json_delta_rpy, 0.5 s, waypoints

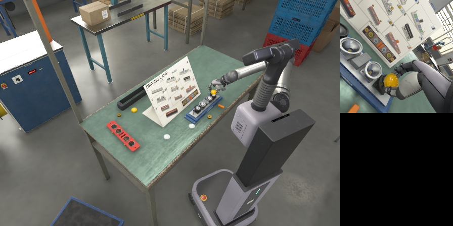R 485 -98 893, 1 1 -100, 92 38 1, 32, tips 12 16 104, 21 60 105, 5 61 105, -8 36 47. Base. Camera -415 685 1915, 61 -30 -74, -43 -90 1

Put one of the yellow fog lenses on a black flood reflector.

{"arm": {"position": {"x": -1.5, "y": 1.2, "z": -7.6}, "rotation": {"roll": 0.3, "pitch": 0.3, "yaw": -0.3}, "grip": 0.21, "thumb": {"thumb_x": 3.2, "thumb_y": 25.7, "thumb_z": -7.6}, "index": {"index_x": -3.0, "index_y": -14.0, "index_z": -4.0}, "middle": {"middle_x": -0.2, "middle_y": -13.6, "middle_z": -4.8}, "ring": {"ring_x": 0.1, "ring_y": -0.8, "ring_z": 0.6}}, "base": {"forward": 0.0, "left": -0.1, "turn_left": 0.0}}
